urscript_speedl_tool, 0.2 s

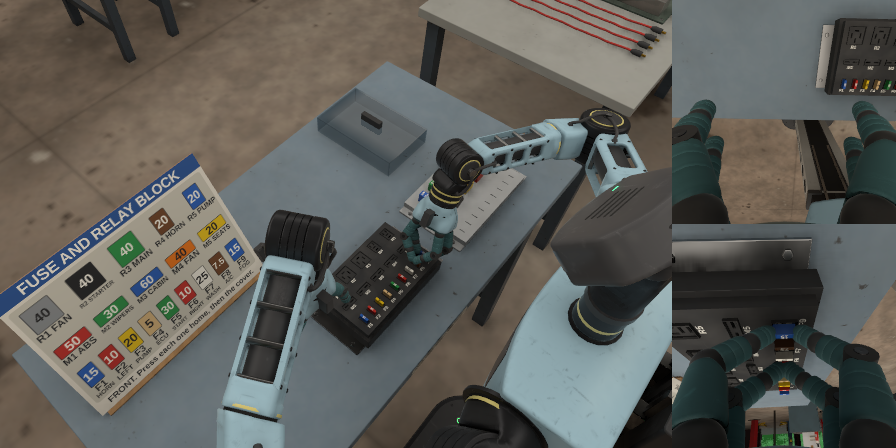R 156 952 590, -27 89 -36, 75 -4 -66, 12, tips 19 -14 129, 19 15 130, -19 5 128, -19 -5 128. L -55 772 365, 0 100 0, 66 0 75, 112, tips 19 66 131, 19 -66 131, -19 -66 131, -19 66 131. Base. Camera 1026, -1 82 58, 100 2 0

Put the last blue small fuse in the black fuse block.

speedl(in_tool([0.002, -0.003, 0.007, 0.00, 0.00, 0.00]), a=5) # right
rq_move(255) # right
set_thumb([0.000, 0.000, 0.000]) # right
set_index([0.000, -0.002, -0.005]) # right
set_middle([0.000, 0.000, 0.000]) # right
set_ring([0.000, 0.000, 0.000]) # right
speedl(in_tool([0.000, 0.000, 0.000, 0.00, 0.00, 0.00]), a=5) # left
rq_move(0) # left
set_thumb([0.000, 0.000, 0.000]) # left
set_index([0.000, 0.000, 0.000]) # left
set_middle([0.000, 0.000, 0.000]) # left
set_ring([0.000, 0.000, 0.000]) # left
set_base([0.000, 0.000, 0.00])
